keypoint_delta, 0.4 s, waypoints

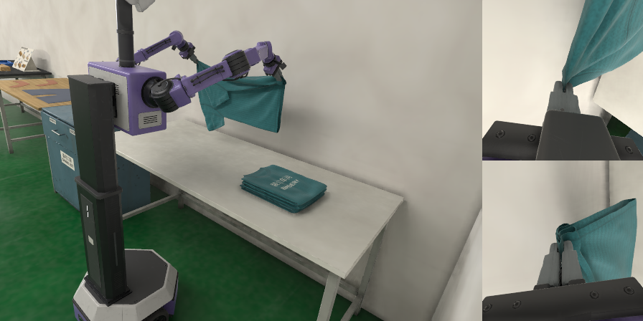R 220 201 1667, 50 63 59, -41 77 -48, 7. L -276 198 2102, 51 64 58, -42 77 -48, 3. Base. Camera 696, 3 38 92, 100 -9 0

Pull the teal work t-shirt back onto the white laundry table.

R527504527503488506509483512 L524503526509484512504490506 B500500500
